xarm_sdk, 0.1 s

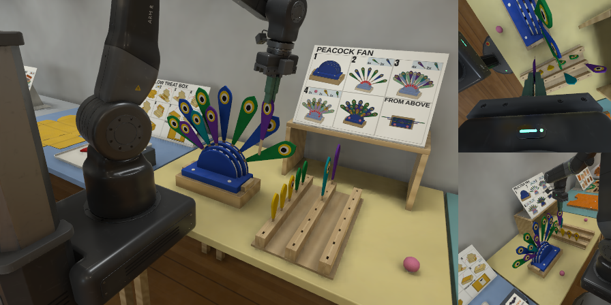R 445 -169 365, 0 12 -99, 92 -39 -5, 3. Base. Camera -319 -504 557, 79 47 -40, 53 -85 3
arm.set_servo_cartesian([445.5, -169.3, 364.5, -177.3, -6.3, 67.0])
arm.set_gripper_position(20)
base.move(0.0, 0.0, 0.0)

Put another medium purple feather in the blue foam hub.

arm.set_servo_cartesian([460.2, -112.6, 366.4, -178.1, -8.4, 77.5])
arm.set_gripper_position(0)
